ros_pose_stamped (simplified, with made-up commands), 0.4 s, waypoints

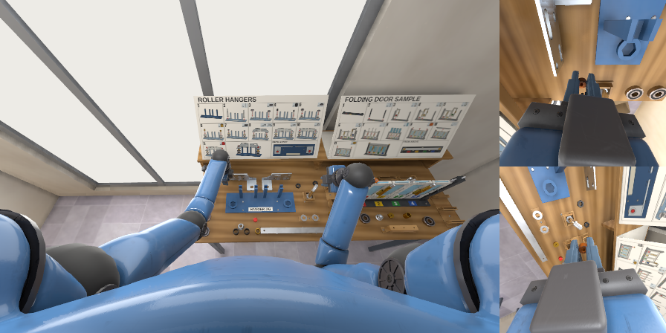R 442 -314 292, 39 1 -92, 92 2 39, 17. L 546 128 92, 1 0 -100, -98 18 -1, 17. Base. Head 0 58. Camera 98 0 957, 53 0 -85, 0 -100 0
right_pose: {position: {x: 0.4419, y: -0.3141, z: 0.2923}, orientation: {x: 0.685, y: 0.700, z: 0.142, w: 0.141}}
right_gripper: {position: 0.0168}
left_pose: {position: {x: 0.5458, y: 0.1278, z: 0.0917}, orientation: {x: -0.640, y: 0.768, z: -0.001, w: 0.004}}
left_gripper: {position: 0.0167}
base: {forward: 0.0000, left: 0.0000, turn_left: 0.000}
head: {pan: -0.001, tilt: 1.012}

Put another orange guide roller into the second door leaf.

right_pose: {position: {x: 0.4422, y: -0.3144, z: 0.2917}, orientation: {x: 0.685, y: 0.700, z: 0.142, w: 0.140}}
right_gripper: {position: 0.0000}
left_pose: {position: {x: 0.5908, y: 0.0326, z: 0.1944}, orientation: {x: -0.680, y: 0.734, z: 0.000, w: 0.000}}
left_gripper: {position: 0.0000}
base: {forward: 0.0001, left: 0.0001, turn_left: 0.000}
